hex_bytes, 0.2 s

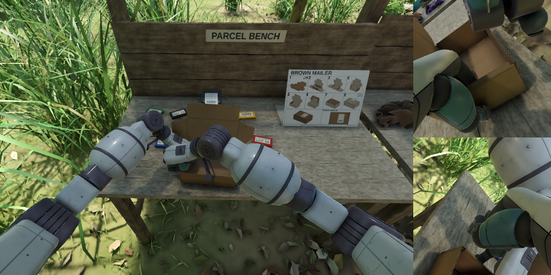R -110 636 472, -7 92 38, -99 -10 6, 0, tips 48 84 127, 30 52 84, 7 50 81. L -105 735 553, 1 100 0, -100 1 9, 5, tips 22 -49 150, 29 -74 154, 6 -75 154. Base. Head 0 46. Camera 765, 0 72 70, 100 0 0

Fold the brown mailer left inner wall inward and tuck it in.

7A97E28A8800800800FFF8008008008047FE7F1800800800800800800800800800FF7800800800800800800800800800800800800800800
